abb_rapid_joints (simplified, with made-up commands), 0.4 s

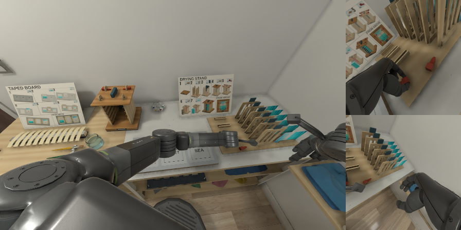R joints 110 66 -112 128 -123 86 -82, 417 -311 265, 0 0 -100, 83 -56 0, 34, tips 14 22 125, 23 71 125, 6 71 126, -10 40 66, -21 39 60. L joints 53 -8 -77 54 17 -62 80, 540 -135 26, 1 -17 -99, -100 -9 0, 6, tips 15 -30 124, 16 -58 125, 6 -44 70, -10 -40 62, -21 -40 56. Torso joints 397. Base. Head 23 46. Camera 66 28 670, 64 27 -72, 39 -92 0
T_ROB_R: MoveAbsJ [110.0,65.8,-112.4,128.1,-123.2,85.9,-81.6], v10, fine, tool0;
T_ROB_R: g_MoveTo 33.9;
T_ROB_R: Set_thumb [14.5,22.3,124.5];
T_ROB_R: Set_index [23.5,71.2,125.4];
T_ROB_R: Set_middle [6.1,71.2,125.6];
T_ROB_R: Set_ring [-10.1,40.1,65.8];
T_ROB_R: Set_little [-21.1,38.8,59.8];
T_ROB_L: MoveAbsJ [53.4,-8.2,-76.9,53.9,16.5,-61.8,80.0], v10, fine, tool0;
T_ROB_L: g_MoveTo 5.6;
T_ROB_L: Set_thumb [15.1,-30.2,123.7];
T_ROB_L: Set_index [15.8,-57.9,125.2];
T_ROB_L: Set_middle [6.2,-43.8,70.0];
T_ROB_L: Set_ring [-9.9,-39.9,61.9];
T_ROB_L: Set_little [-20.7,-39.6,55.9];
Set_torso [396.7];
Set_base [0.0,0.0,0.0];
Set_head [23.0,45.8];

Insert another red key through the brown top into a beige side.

T_ROB_R: MoveAbsJ [109.9,65.8,-112.5,128.1,-123.3,85.9,-81.5], v10, fine, tool0;
T_ROB_R: g_MoveTo 34.2;
T_ROB_R: Set_thumb [14.6,22.3,124.6];
T_ROB_R: Set_index [23.4,71.1,125.4];
T_ROB_R: Set_middle [5.6,71.6,125.6];
T_ROB_R: Set_ring [-10.1,40.2,65.5];
T_ROB_R: Set_little [-20.9,39.2,59.7];
T_ROB_L: MoveAbsJ [61.4,-4.6,-83.2,63.4,26.7,-70.4,86.9], v150, fine, tool0;
T_ROB_L: g_MoveTo 0.0;
T_ROB_L: Set_thumb [16.2,-44.5,119.2];
T_ROB_L: Set_index [18.0,-43.8,120.0];
T_ROB_L: Set_middle [6.2,-43.8,65.8];
T_ROB_L: Set_ring [-9.9,-40.4,57.6];
T_ROB_L: Set_little [-20.9,-40.2,52.9];
Set_base [0.0,-0.2,0.0];
